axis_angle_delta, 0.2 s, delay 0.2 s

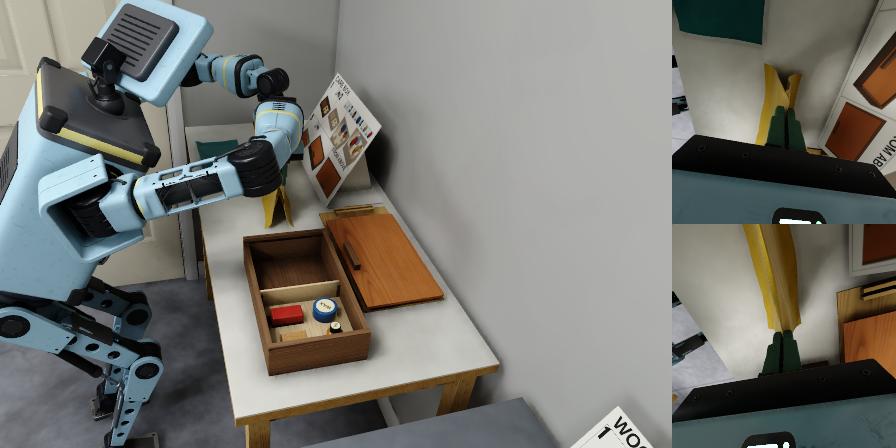R 536 -79 136, -1 0 -100, 98 -18 -1, 2. L 574 103 136, 0 0 -100, 98 -18 0, 2. Base. Camera 85 -1303 920, 38 73 -58, 91 -41 7

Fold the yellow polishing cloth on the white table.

right position: -2.5 0.5 1.8; rotation: -0.82 -0.55 0.15 0.2; gripper: 0.0
left position: -2.6 0.5 1.7; rotation: 0.46 -0.87 0.17 0.2; gripper: 0.0
base: 0.0 0.0 0.0
